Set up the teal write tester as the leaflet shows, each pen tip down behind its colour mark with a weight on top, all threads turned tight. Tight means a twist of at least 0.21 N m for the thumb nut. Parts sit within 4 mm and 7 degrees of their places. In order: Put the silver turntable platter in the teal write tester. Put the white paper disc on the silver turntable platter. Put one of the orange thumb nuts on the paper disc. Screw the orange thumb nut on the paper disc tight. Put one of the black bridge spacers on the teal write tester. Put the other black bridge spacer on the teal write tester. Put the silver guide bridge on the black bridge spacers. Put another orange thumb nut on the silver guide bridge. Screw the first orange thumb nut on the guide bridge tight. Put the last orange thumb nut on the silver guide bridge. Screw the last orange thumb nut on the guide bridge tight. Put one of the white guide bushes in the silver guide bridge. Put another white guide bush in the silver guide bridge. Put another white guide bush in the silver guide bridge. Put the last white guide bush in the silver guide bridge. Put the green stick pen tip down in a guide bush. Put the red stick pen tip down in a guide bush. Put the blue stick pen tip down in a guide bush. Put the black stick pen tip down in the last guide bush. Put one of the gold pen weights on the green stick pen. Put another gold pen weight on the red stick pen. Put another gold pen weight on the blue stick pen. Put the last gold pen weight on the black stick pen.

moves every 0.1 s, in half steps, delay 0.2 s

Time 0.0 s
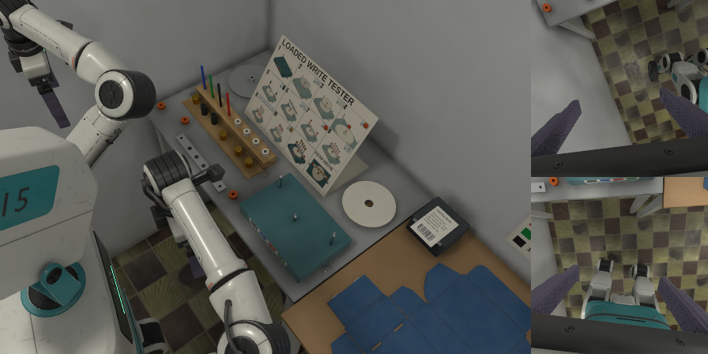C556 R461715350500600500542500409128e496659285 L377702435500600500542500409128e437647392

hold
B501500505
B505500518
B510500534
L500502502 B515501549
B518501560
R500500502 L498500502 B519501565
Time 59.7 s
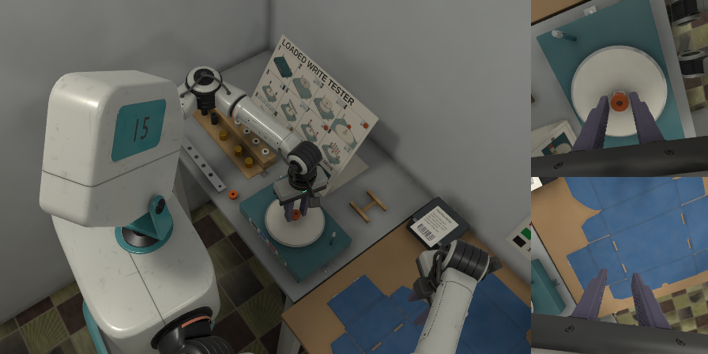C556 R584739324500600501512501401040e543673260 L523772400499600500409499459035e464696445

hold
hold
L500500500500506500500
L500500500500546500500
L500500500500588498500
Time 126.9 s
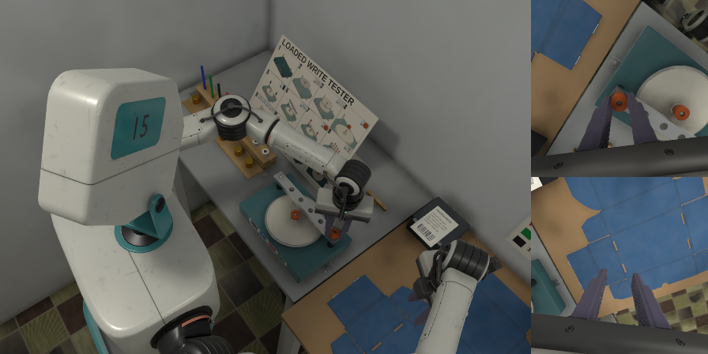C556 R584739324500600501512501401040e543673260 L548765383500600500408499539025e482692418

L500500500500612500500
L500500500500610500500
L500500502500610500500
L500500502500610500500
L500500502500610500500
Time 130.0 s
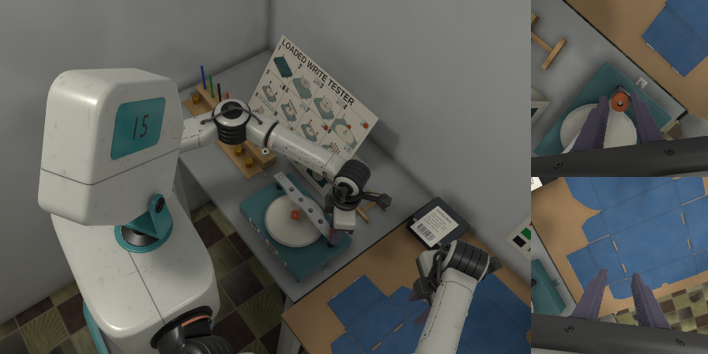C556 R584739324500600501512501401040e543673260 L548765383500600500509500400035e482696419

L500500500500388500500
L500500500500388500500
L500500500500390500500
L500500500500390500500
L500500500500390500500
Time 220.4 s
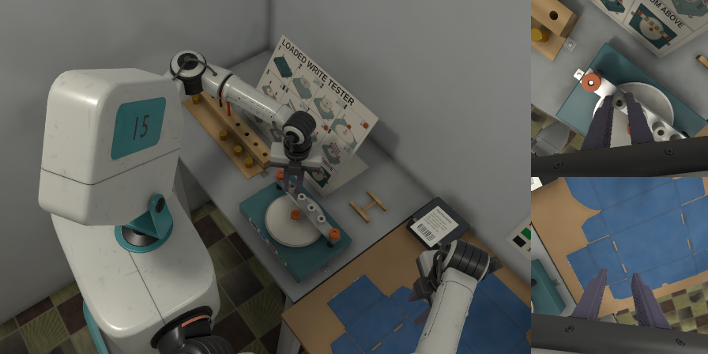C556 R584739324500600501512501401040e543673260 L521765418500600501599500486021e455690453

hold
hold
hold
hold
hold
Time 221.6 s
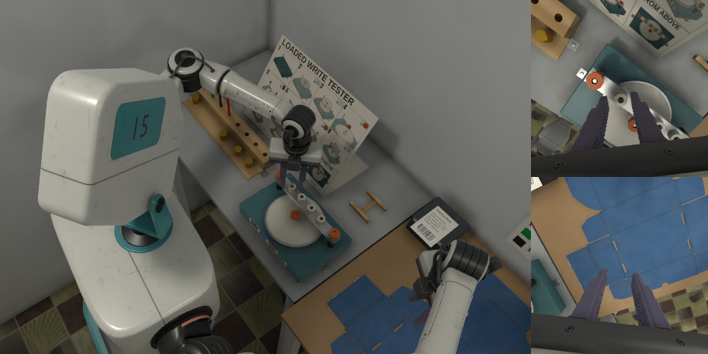C556 R584739324500600501512501401040e543673260 L520758420501600500599499486036e451686454

L446474584
L446484586e425494530
L445492588
L445496590502500500500
L445500590
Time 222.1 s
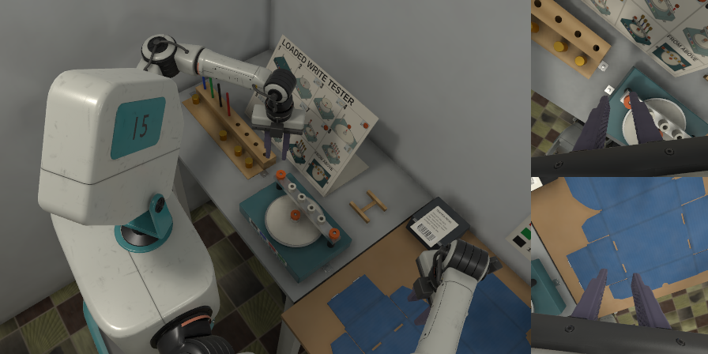C556 R584739324500600501512501401040e543673260 L507750441501600500599499486033e432685463

L445500588502500500497
L445502588
L445502590
L445500590e450502503
L445500588
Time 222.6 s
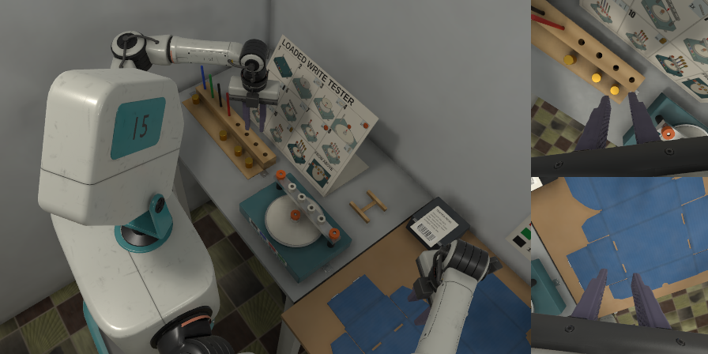C556 R584739324500600501512501401040e543673260 L491750465501600500599499486030e414688466

L445500588
L445500588500500502497
L445500588
L445500588502500500500
L445500588
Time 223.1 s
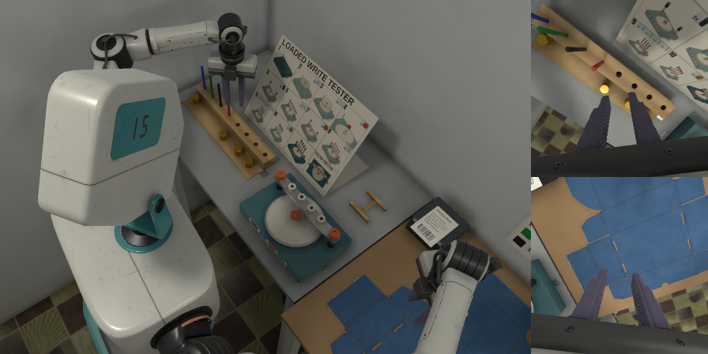C556 R584739324500600501512501401040e543673260 L476750489500600499599500486029e404690466

L445500590
L448500585
L454500578e508494500
L466500558502500500497
L479500536
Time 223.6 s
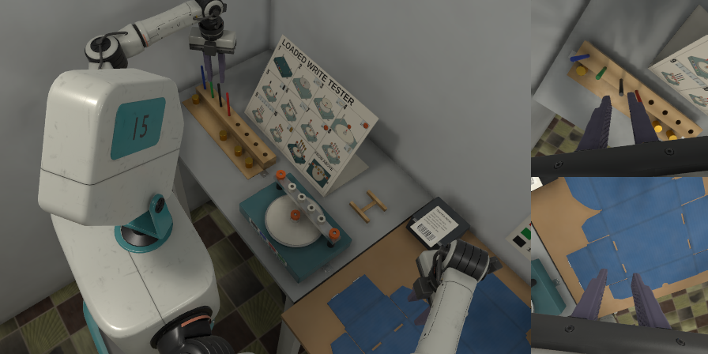C556 R584739324500600501512501401040e543673260 L461750513500600500599500486027e403690466

L490500516
hold
hold
hold
hold
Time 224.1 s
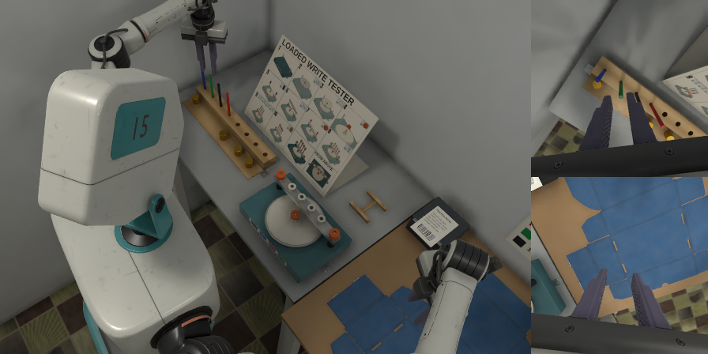C556 R584739324500600501512501401040e543673260 L457750520500600500599500486024e404690466

hold
L500510498
L502520498
L502532498
L502542500
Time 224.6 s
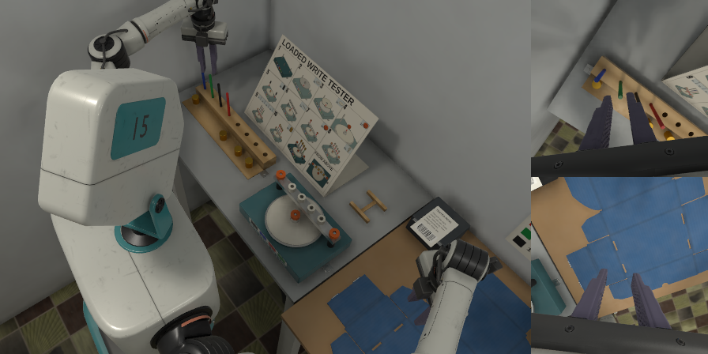C556 R584739324500600501512501401040e543673260 L457752519500600501599500486024e404691466

L500544500
L500542500
L500530500
L500518500
L500508500
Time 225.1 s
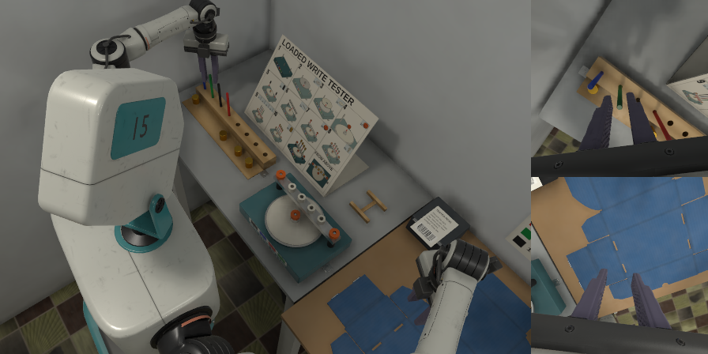C556 R584739324500600501512501401040e543673260 L457763520500600500599500486024e404694467

hold
hold
L500500500500500500496
hold
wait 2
L500500500500500500496
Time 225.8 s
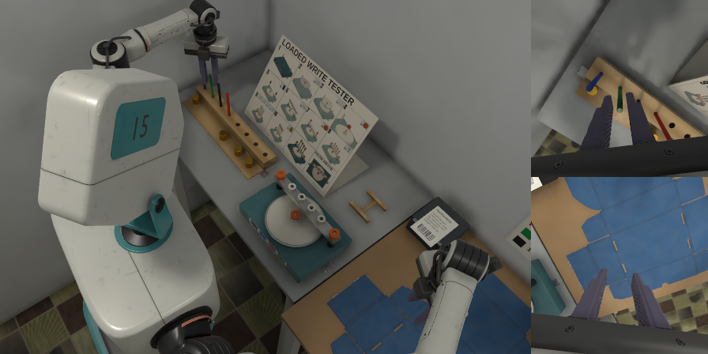C556 R584739324500600501512501401040e543673260 L457764520500600500599500486020e404694467

hold
L500500500500500500496
hold
L500500500500500500497
hold
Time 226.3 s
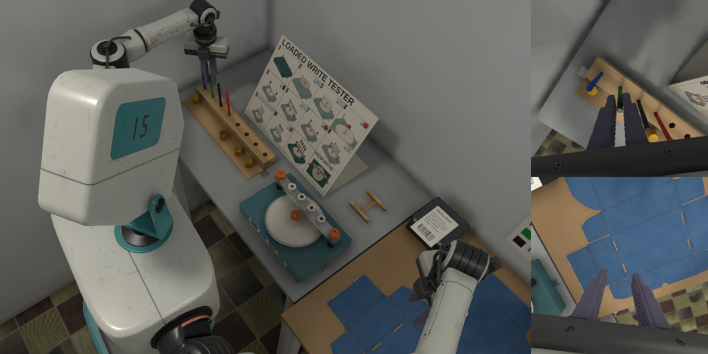C556 R584739324500600501512501401040e543673260 L457764520500600500599500486012e404694467

L500500500500500500497
hold
hold
hold
L498490500
L498476500
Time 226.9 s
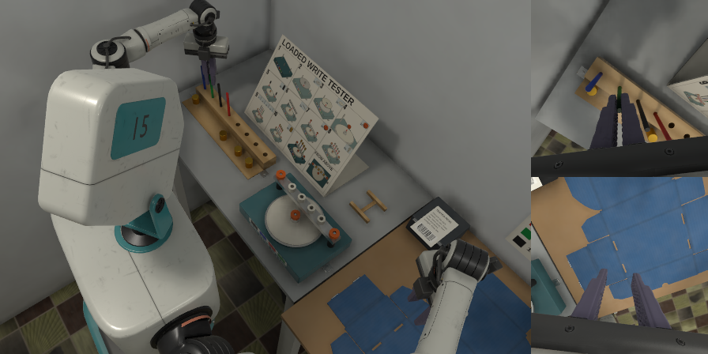C556 R584739324500600501512501401040e543673260 L457764520501600500599499486007e403694467

L498454500
L498436500
L495424497
L491426488
L487448458
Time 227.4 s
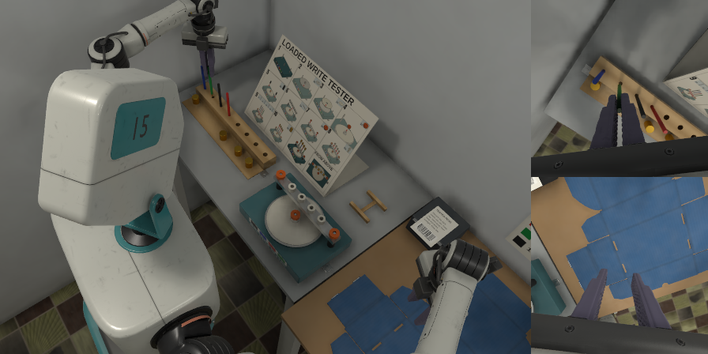C556 R584739324500600501512501401040e543673260 L457750519501600501599499486007e403691466

L494472429
L518484414e464496494
L545488410
L562490409
L563490412
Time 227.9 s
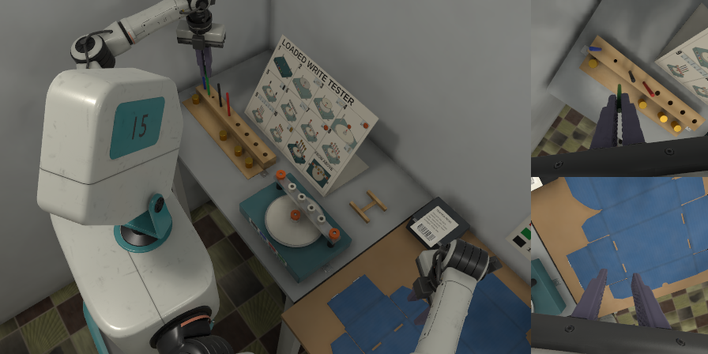C556 R583739324500600501512501401040e543672260 L460741501500600501599500486007e395689465

L563488412
L563488412
L563488414e543482502
L560488415e545480500
L561488413e556478498
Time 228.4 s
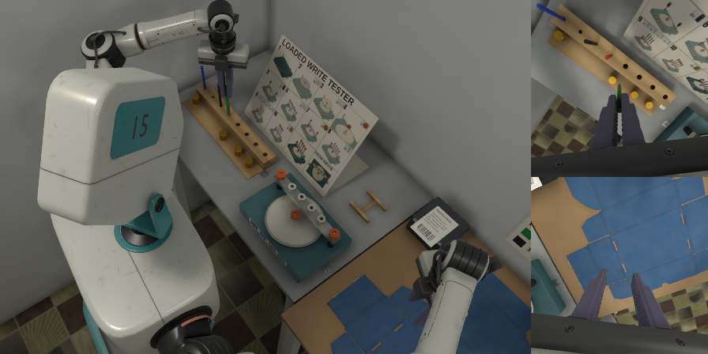C556 R584739324500600500512500401040e543673260 L477738477500600501599500486007e404686466

L561488413
L563488414498502500500
L563488414
L563488414498500500500
L561486413
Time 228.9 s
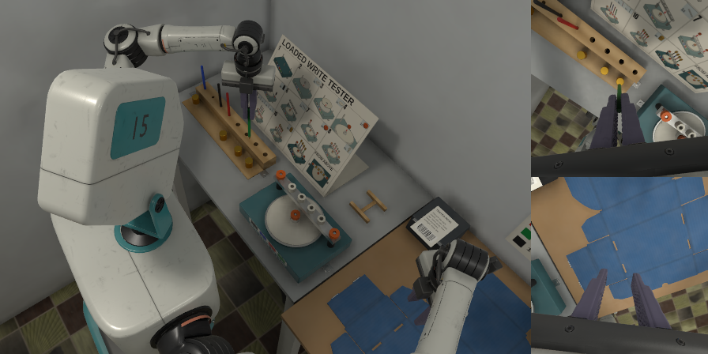C556 R584739324500600501512500401040e543673260 L494735454500600501599500485007e421681464

L560486415e571478475
L560488415e571474469
L562488416
L563488414
L563488414
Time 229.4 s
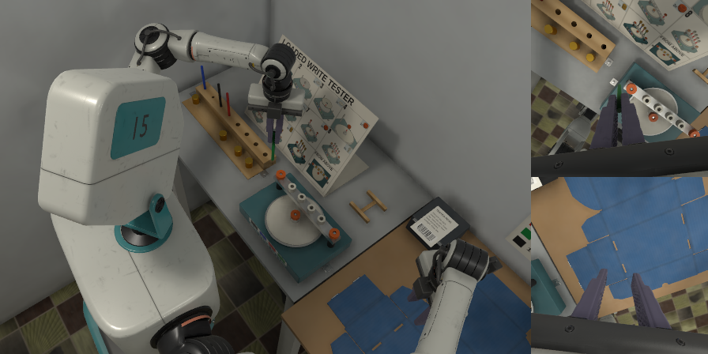C556 R584739324500600500512500401040e543673260 L511731430500600500599500486007e442675457

L564490416
L566492419
L568494419
L568498425
L565500433
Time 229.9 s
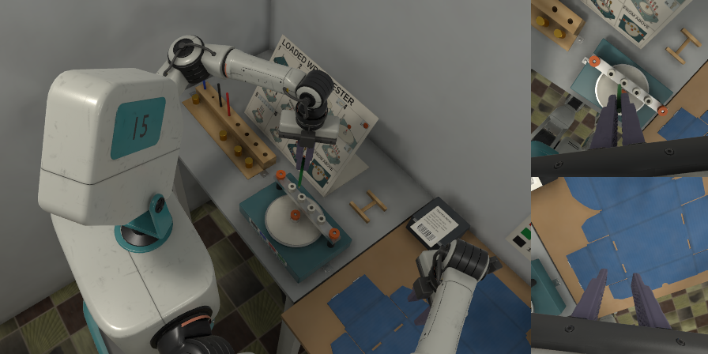C556 R584739324500600500512500401040e543673260 L529728407499600500599501486007e463672441

L548500451
L531500470
L515500487
hold
hold
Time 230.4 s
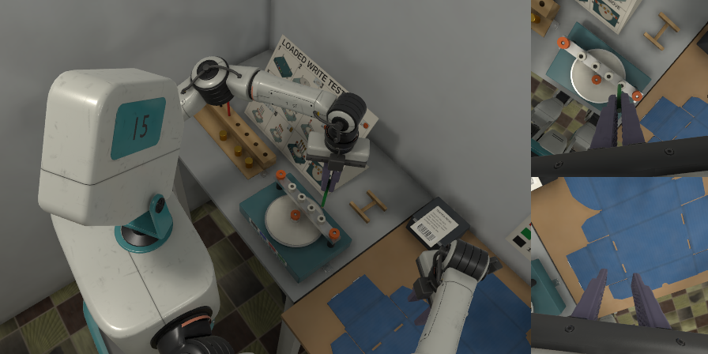C556 R584739324500600501512501401040e543673260 L540729395500600500599500486007e473673427

hold
L499508496
L498518489498500500500
L498530489e501506504
L500538492
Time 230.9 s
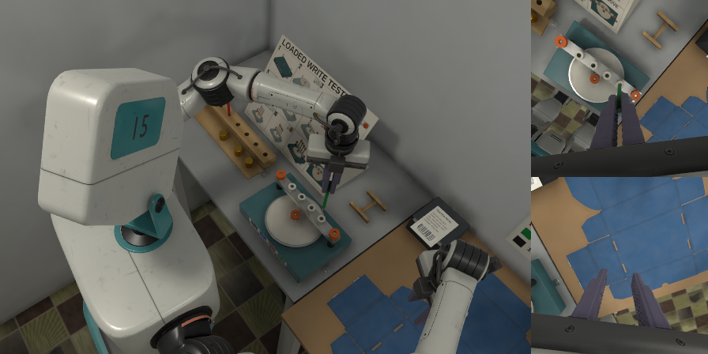C556 R584739324500600501512501401040e543673260 L540730394500600499599500486007e473674428

L499548494
L500556498
L500562500
L500560500
L500544500
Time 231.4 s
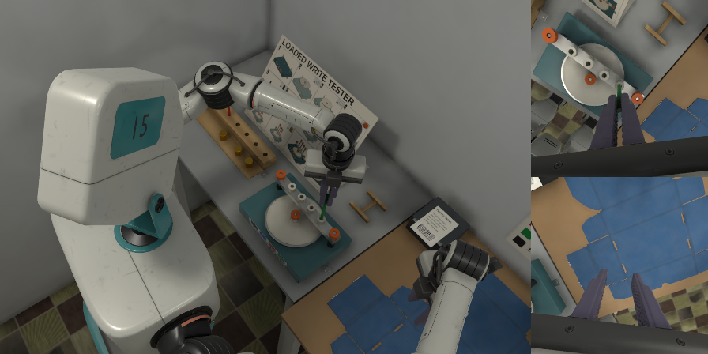C556 R584739324500600501512501401040e543672260 L540744393500600499599500486007e474679430

L500522500
hold
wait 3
L500500500500500500517
hold
hold
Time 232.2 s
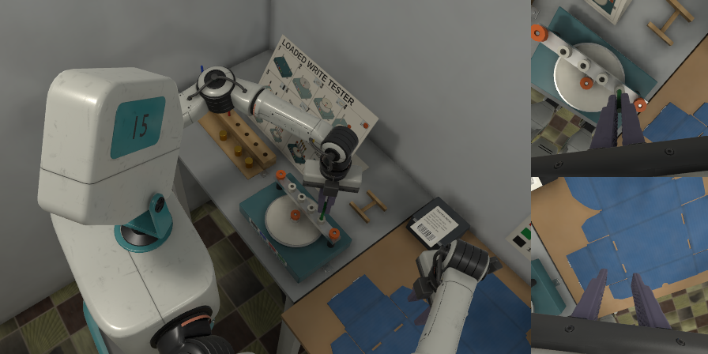C556 R584739324500600501512501401040e543672260 L540750393500600499599500486007e474682431

hold
hold
hold
hold
hold
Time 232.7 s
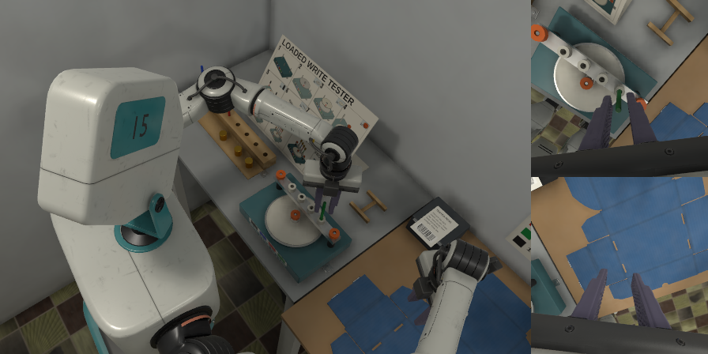C556 R584739324500600501512501401040e543672260 L540750393500600499599500486024e474682431

L500488500
L500474502
L500452502
L498436508
L494434536
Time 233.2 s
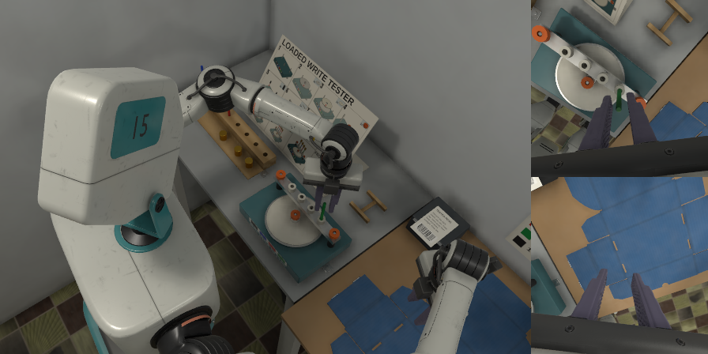C556 R584739324500600501512501401040e543672260 L540746393500600499599500486024e474679430

L490442570
L481456590
L473470599
L461480598
L450488595
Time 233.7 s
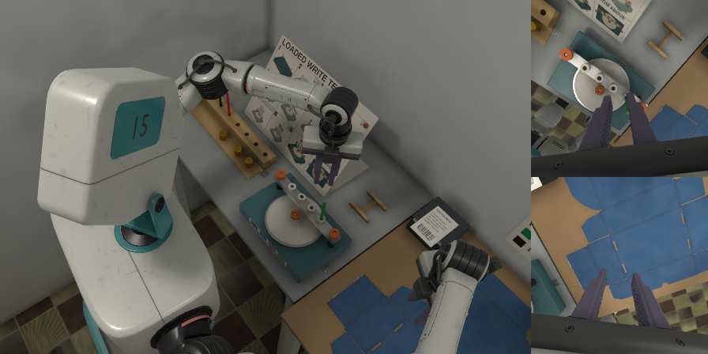C556 R584739324500600501512501401040e543672260 L536731409500600499599499486024e466674439

L440496591
L437498588e431500552
L437500588e430500546
L435500588
L435500588
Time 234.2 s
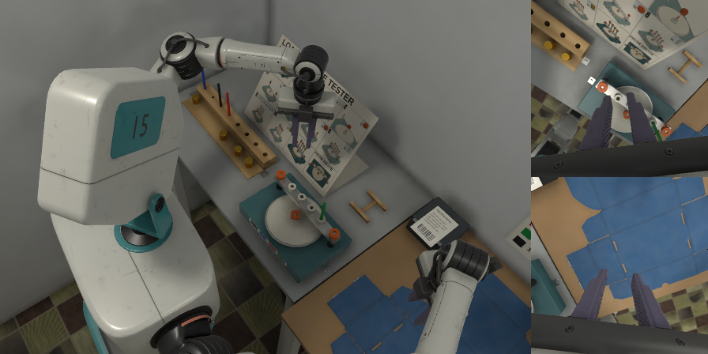C556 R584739324500600501512501401040e543673260 L522729434501600499599499486024e447675454

L435500588
L435504588
L435510588
L435520586
L438528584502500500500e439514515
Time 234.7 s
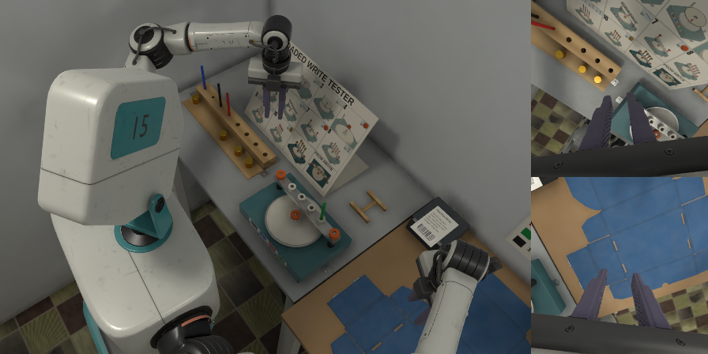C556 R584739324500600501512501401040e543673260 L504729458501600499599499485024e428679462

L439536580
L439542578
L439548578
L439546578
L440544575
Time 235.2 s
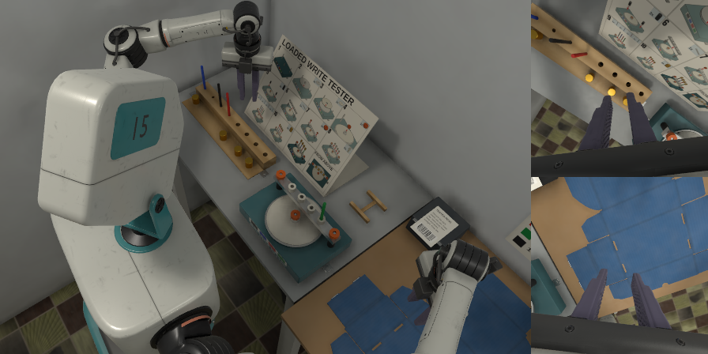C556 R584739324500600501512501401040e543673260 L486739481501600499599499485024e412685466

L446540568502500500500
L459532552
L476520532
L491508514
hold
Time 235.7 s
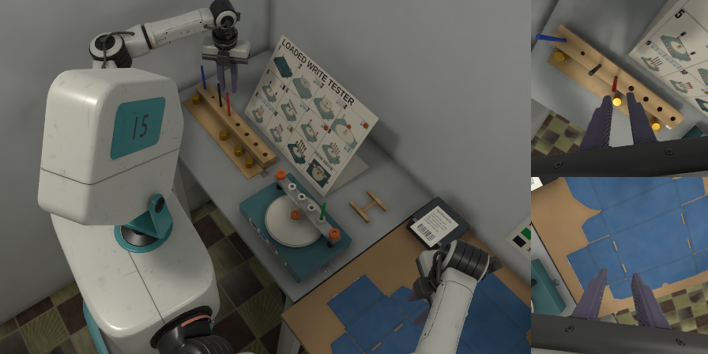C556 R584739324500600501512501401040e543673260 L472749498501600499599499485024e405690466

hold
L500500500
hold
L500508500
L502520500
L502534500
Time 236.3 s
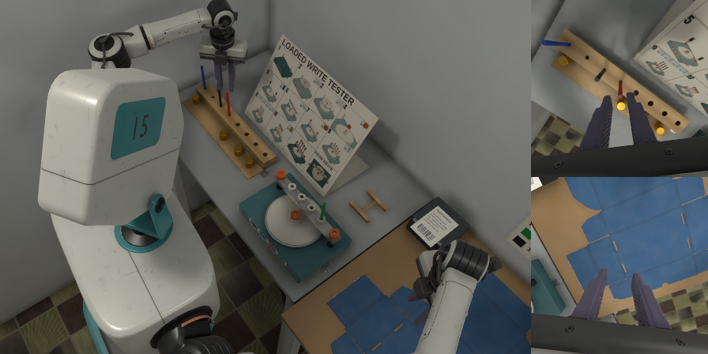C556 R584739324500600501512501401040e543673260 L472751499500600500599500485024e404690466

L502542500
L500544500
L500542500
L500530500
L500518500
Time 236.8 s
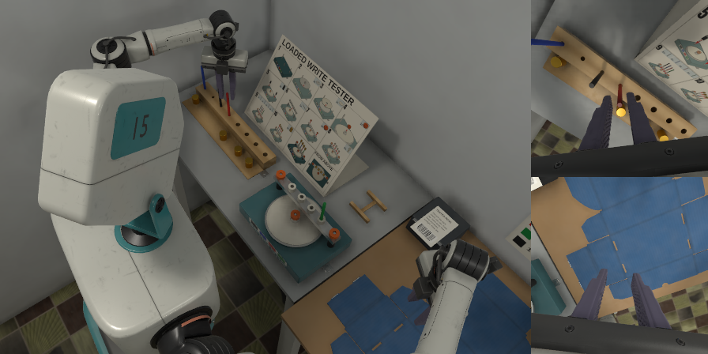C556 R584739324500600501512501401040e543673260 L472761500500600500599500485024e404693467

L500508500
hold
hold
L500500500500500500496
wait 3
L500500500500500500496
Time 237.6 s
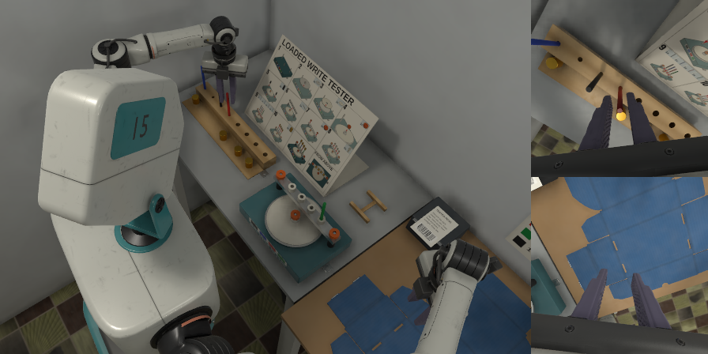C556 R584739324500600501512501401040e543673260 L472764500500600500599500485024e404694467

hold
L500500500500500500496
hold
L500500500500500500497
hold
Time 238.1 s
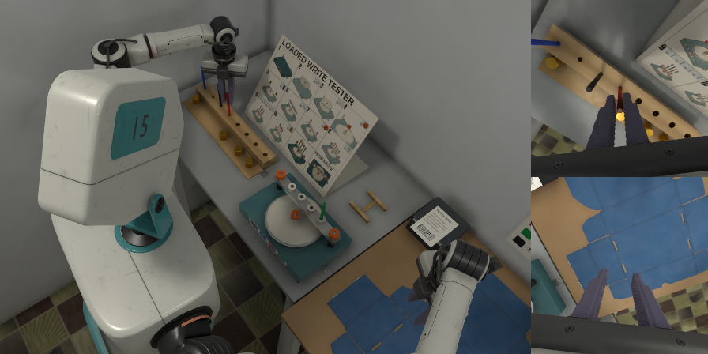C556 R584739324500600501512501401040e543673260 L472764500500600500599500485013e404694467

L500500500500500500497
hold
hold
hold
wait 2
L498488500e504488501
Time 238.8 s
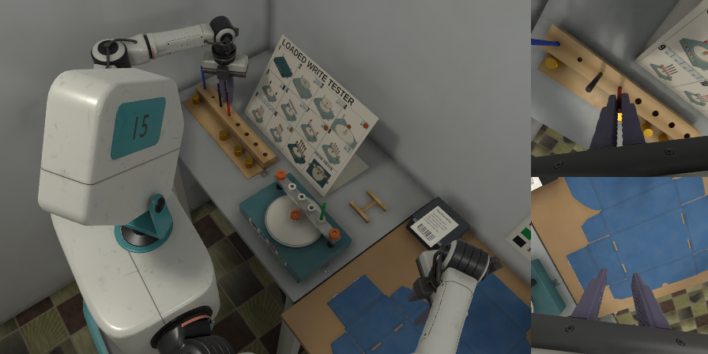C556 R584739324500600501512501401040e543673260 L472764500501600500599499485007e404694467

L498474500
L500452500
L500434498
L507422489
L516424475
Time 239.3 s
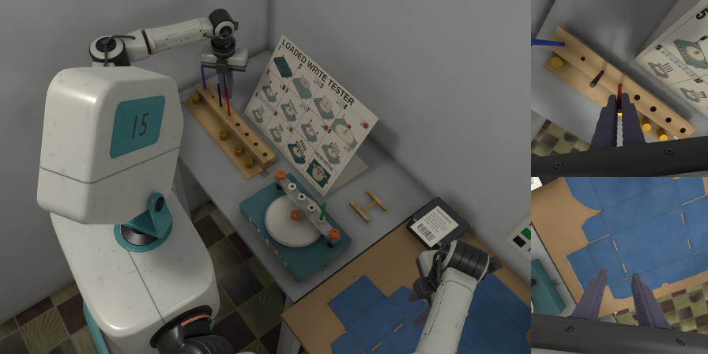C556 R584739324500600501512501401040e543672260 L472754499501600500599499485007e404690466

L534442450
L550462425
L557474412
L558478409500500502500e540478495
L558482409
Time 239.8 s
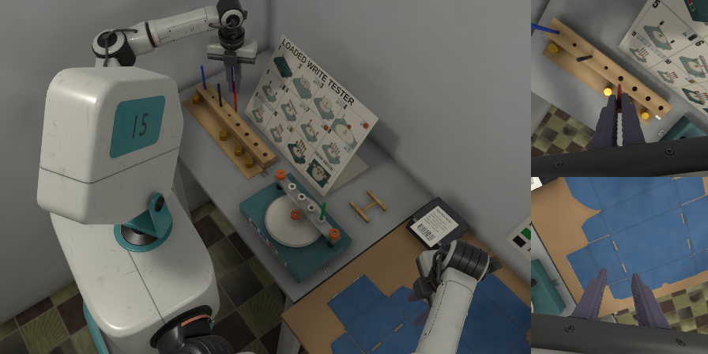C556 R584739324500600501512501401040e543672260 L482740484500600500599500485007e410686466

L560482409
L560484407
L560486407
L560486407
L560488409e560478479
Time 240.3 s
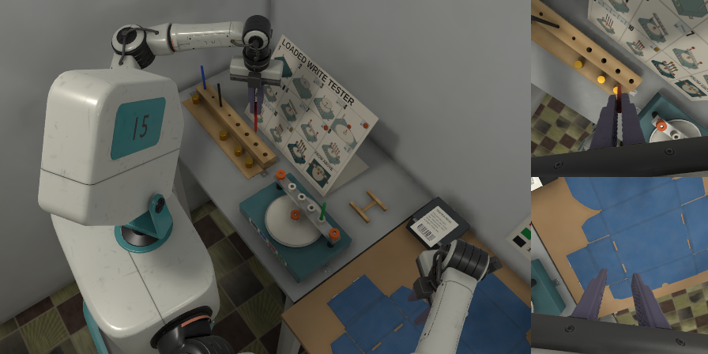C556 R584739324500600501512501401040e543673260 L498735459499600501599501486007e425681464

L558490409
L558488409
L560490407
L560490407
L560490409
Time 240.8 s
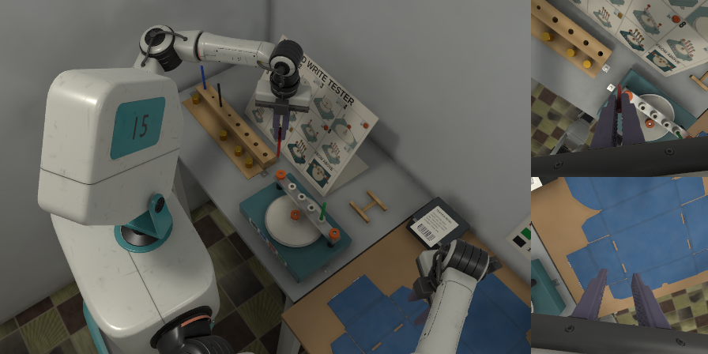C556 R584739324500600500512500401040e543673260 L515732434499600500599501485007e444676455

L560488409
L557488411e563482440
L552490417
L538492441
L525496463
